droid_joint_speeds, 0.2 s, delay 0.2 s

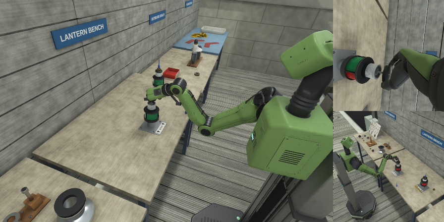R joints 35 13 112 -91 -52, 623 -293 211, 39 -66 -65, 85 53 -3, 33, tips 15 13 124, 15 78 126, 6 45 63, -10 43 55. Torso joints 692. Base. Camera 345 549 778, 17 -79 -59, -97 -25 5

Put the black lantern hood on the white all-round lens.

[-0.08, -0.01, 0.00, 0.09, 0.01, 0.81, 0.000, 0.000, 0.000, 0.000, 0.000, 0.000, 0.000, 0.000, 0.000, 0.000, 0.000, 0.000, 0.000, 0.000, 0.000, 0.00]
